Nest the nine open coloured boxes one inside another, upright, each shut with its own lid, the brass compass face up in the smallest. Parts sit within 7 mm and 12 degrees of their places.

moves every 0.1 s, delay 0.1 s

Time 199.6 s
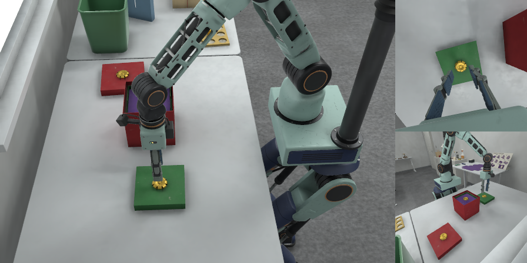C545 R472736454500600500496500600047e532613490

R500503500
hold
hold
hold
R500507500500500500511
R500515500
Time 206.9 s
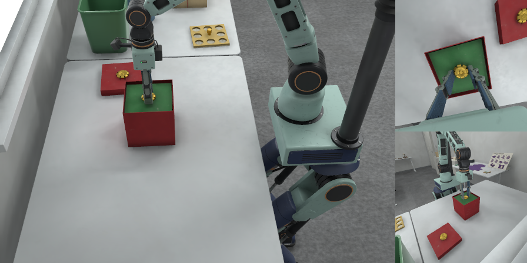C545 R462721516499600500494500600041e539609510

hold
R500501500500500500500
hold
R500496500
R499489500
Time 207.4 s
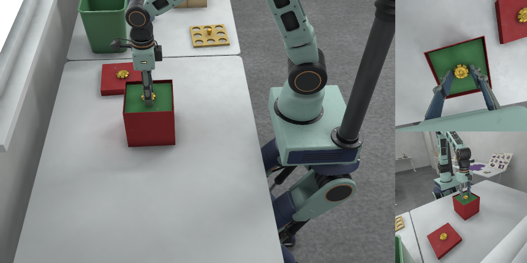C545 R462721516500600500494500600050e538609510

R499482501
R499478503
R496480510
R490484521
R485493532
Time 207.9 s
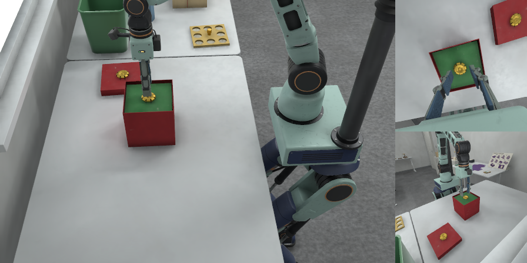C545 R461712518500600500494500600050e541608510

R481501540500499500500
R479507545
R479511546500499500500
R478514547500499500500
R478516545
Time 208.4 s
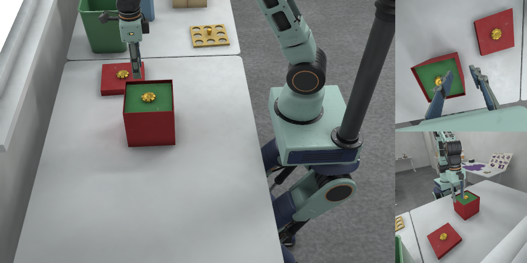C545 R450712540500600500493500600050e530614518

R478517545501499501500
R479518545501498501500
R480519543
R480522542
R482523538500499501500
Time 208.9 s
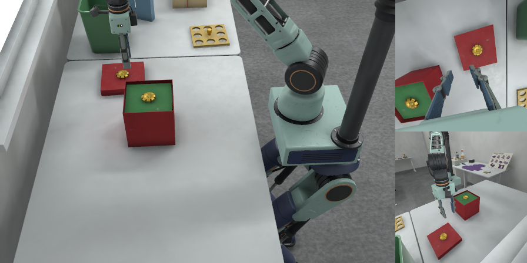C545 R439722564501600500491500600050e516629531

R484524533
R488522524
R492520515
R496515507
R498509502
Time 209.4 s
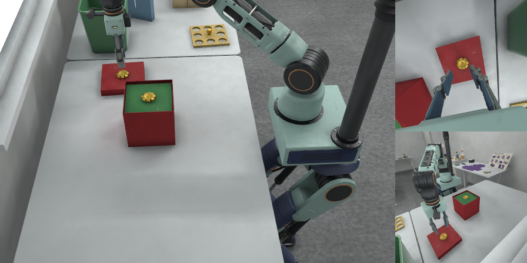C545 R431734580501600499490501599050e507646541

R499504501
R499502500501500500500
R500501500
hold
hold
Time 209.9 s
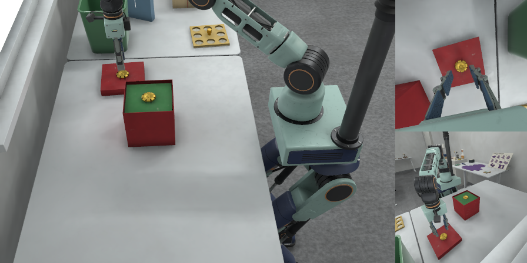C545 R430737581500600500490500599050e506647541

R500506500500500500510
R500514500
R499521500
R499523500
R500520500
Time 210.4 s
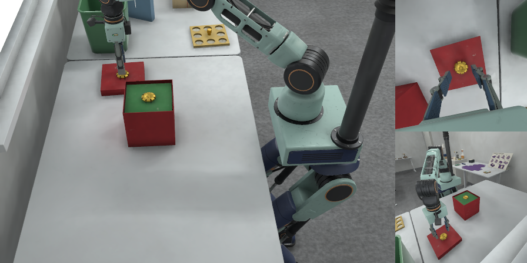C545 R430742581500600500490500599060e505649541

R500512500
R500505500
R500502500
hold
hold
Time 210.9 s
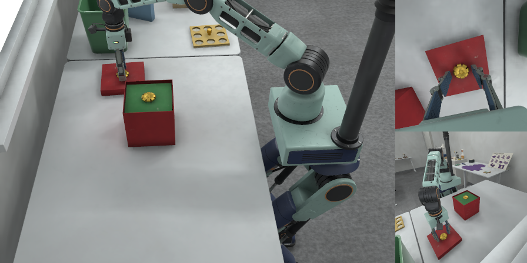C545 R430748581500600500490500599060e504651542

R500500500500500500481
hold
hold
hold
hold
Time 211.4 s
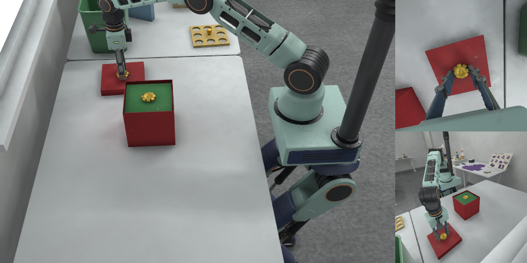C545 R430748581500600500490500599044e504651542

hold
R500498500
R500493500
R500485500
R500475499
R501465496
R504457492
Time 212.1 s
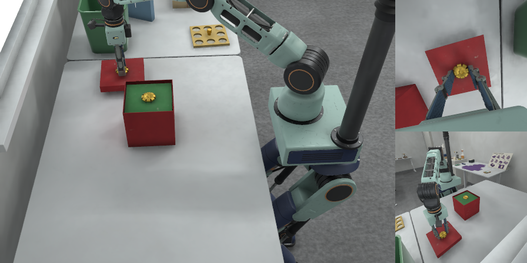C545 R430742581500600500490500599044e505648541

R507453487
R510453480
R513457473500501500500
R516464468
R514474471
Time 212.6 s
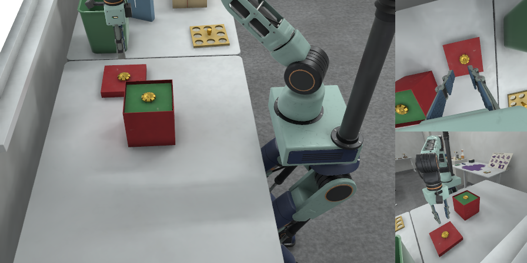C545 R435718572499600501490499600041e513633534

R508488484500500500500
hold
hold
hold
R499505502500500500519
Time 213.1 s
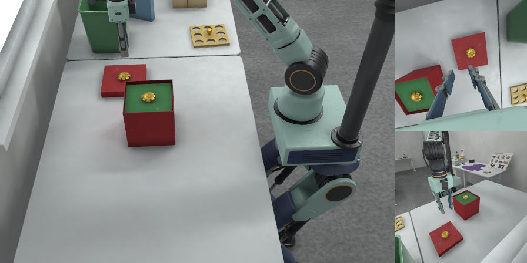C545 R439711564499600501490499600041e519625529

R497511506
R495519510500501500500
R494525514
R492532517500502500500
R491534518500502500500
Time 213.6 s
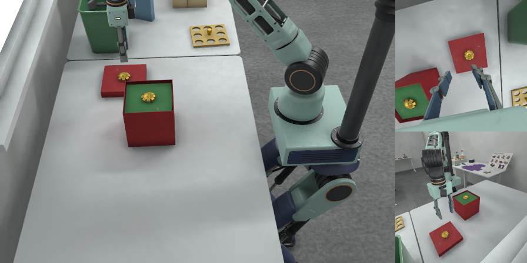C545 R437719568499600501491499600060e515630532

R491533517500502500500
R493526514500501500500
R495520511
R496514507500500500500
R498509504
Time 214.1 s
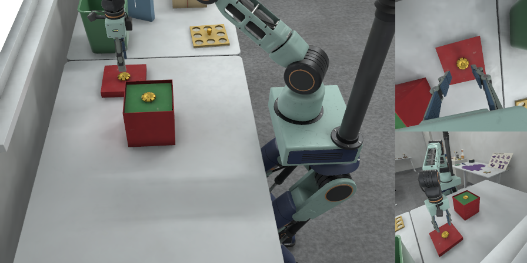C545 R433734576500600500494500600060e508641538

R499504502
R500502501
R500501501
R500501501500501500500
hold
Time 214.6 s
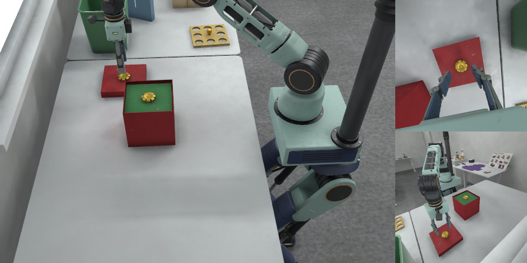C545 R432737578500600500494500600060e507644539

hold
hold
R500506500
R500514500
R499521499
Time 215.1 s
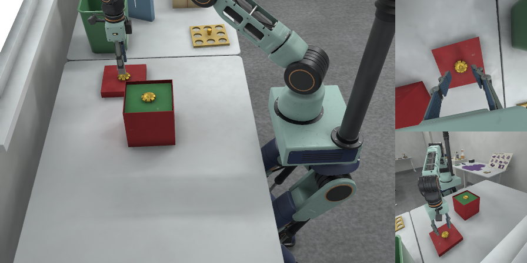C545 R432739578500600500495500600060e507644539

R499522499500501500500
R500519500
R500512500
R500505500
hold
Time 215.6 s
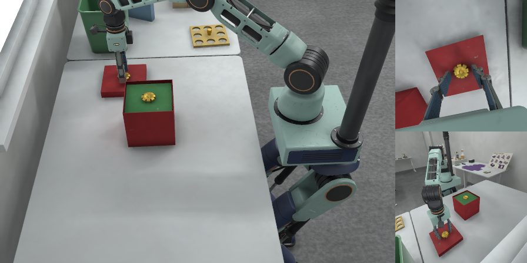C545 R432748578500600500496500600060e505648540

hold
hold
R500499500500500500481
hold
hold
hold
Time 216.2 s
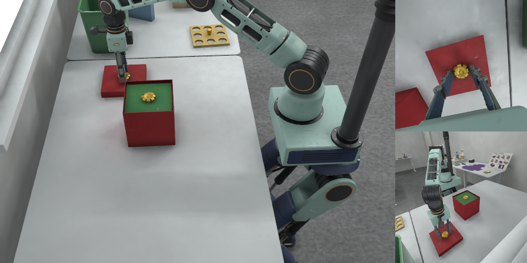C545 R432748578500600500496500600044e505648540

R500499500
R500494500
R500486500
R500475499
R501465498
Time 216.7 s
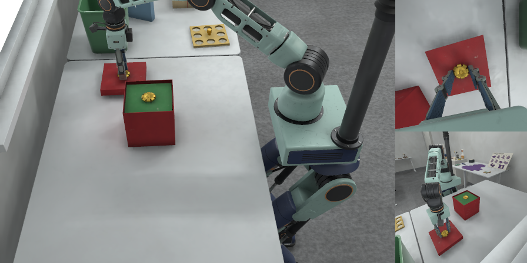C545 R432744577500600500496500600044e505647540

R503457494
R506453489
R509452483500500500500
R511455477
R514461470500500500500
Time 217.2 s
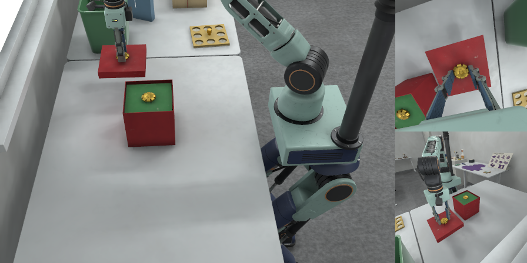C545 R435720572500600500496500600044e512635535

R517467465
R519474461500499500500
R521479458500499500500
R522485455
R521489455500500500500
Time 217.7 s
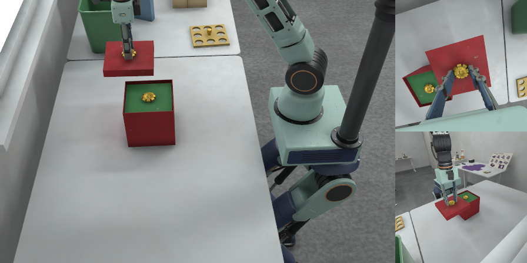C545 R445705551498600501495498600044e526618523

R522492454500500500500
R522494454500499500500
R521497454500499500500
R519500459
R517504465
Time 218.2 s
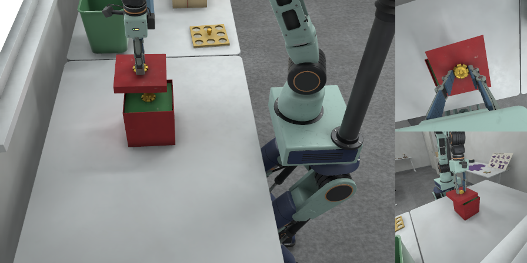C545 R457702526497600503494497600044e541608512

R513508474500500500500
R507513485
R503514494
R500511499
R500507499
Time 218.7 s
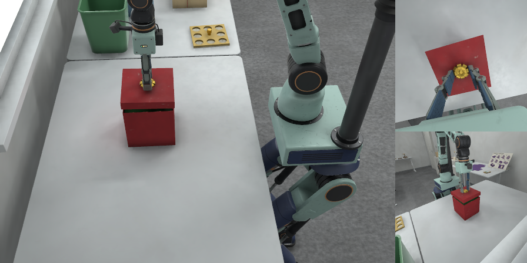C545 R462707516497600503494497600044e546606508

R500503500
hold
hold
R500500500
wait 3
R500501499
R501501499500501500500
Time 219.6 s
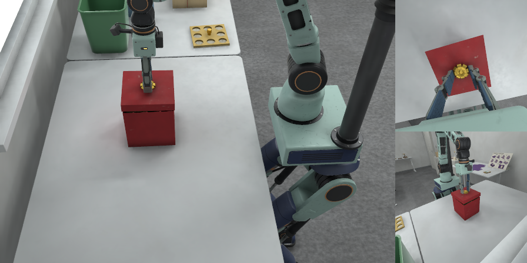C545 R462709516497600503494497600044e545606508

R501502499
R500503500
R499504501
R498504502
R499504501
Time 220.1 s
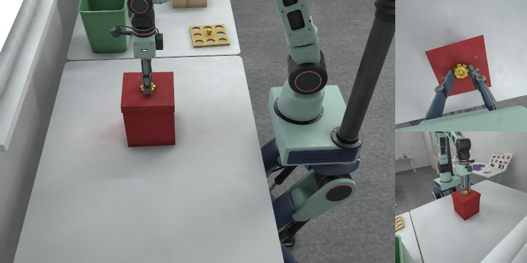C545 R462710516497600503495497600044e545606508

R500505500
R500506500499500499500
R499507500
R499508501499500499500
R500508500499500498500
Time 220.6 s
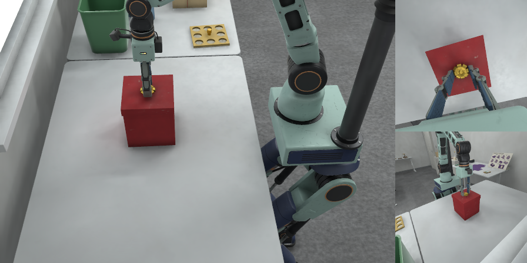C545 R462714516498600501495498600044e543607509

R500507500
R500507500
R500504500
R500502500
R500501500
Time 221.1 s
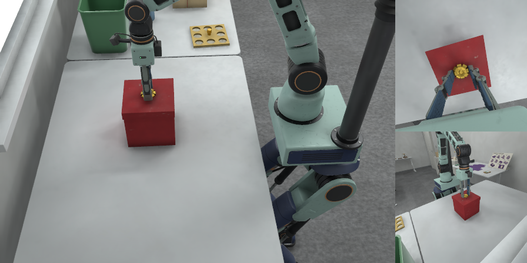C545 R462717516500600501495499600044e540608509

hold
R500501500500500499500
hold
R500501500500500500500
hold
R500501500500500500531
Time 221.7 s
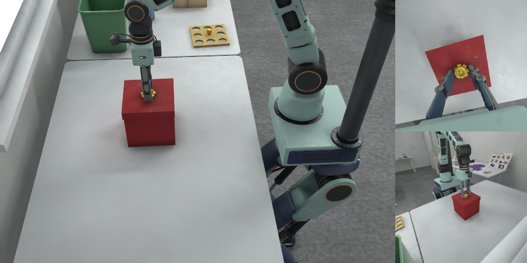C545 R462717516500600500495500600044e540608509

hold
hold
hold
hold
hold
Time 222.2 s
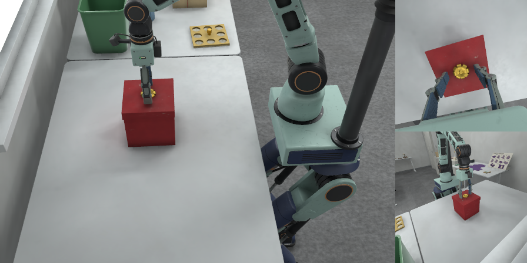C545 R462717516500600500495500600075e540608509

R500499500
R500494500
R501486500
R504476500
R508467499
R518462498
